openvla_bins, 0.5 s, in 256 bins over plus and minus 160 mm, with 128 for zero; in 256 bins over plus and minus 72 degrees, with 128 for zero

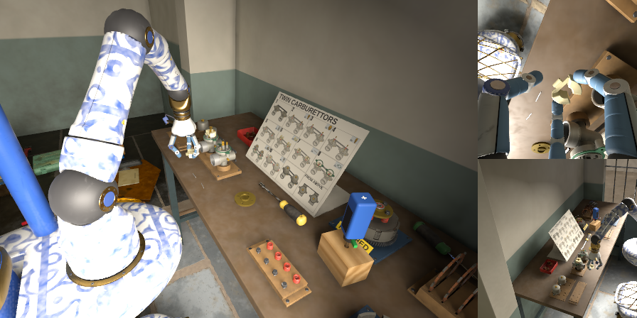R -203 -27 1007, 0 83 56, 89 -26 38, 49, tips 0 -31 147, 29 17 147, -29 17 147. Base. Camera 1410, 2 -85 -52

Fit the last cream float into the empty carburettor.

169 65 75 128 118 122 62 128 128 128 126 127 127 129 128 128 128 128 128
